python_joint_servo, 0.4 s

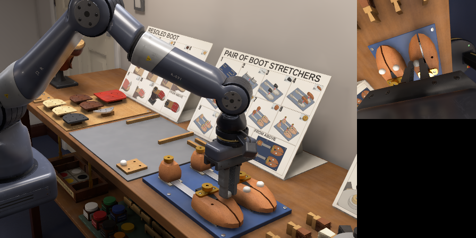R joints 53 54 59 0 67 40, 402 -463 65, -1 0 -100, -100 6 1, 16. Torso joints 456. Base. Camera -248 -1079 577, 59 72 -36, 78 -63 2
arm.servo_j([0.932, 0.940, 1.025, -0.008, 1.178, 0.697])
arm.gripper.move(0.016)
torso.move(0.456)
base.move(0.000, 0.000, 0.000)

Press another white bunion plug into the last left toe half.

arm.servo_j([0.932, 0.958, 1.032, -0.007, 1.155, 0.696])
arm.gripper.move(0.000)
